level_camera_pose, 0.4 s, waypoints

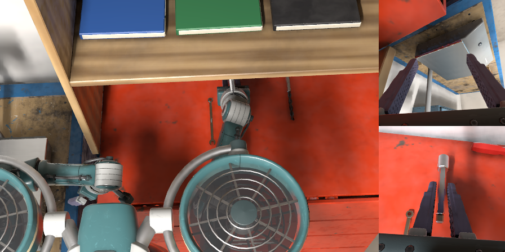R 50 1346 869, -2 59 81, 100 0 3, 17. L -332 1338 559, -46 85 26, -41 5 -91, 80. Camera 1409, -4 88 47, 100 5 0
R513836467498559581600500503017 L417835390454585526459505409080

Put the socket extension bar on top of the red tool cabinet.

R538836441498559581600500503000
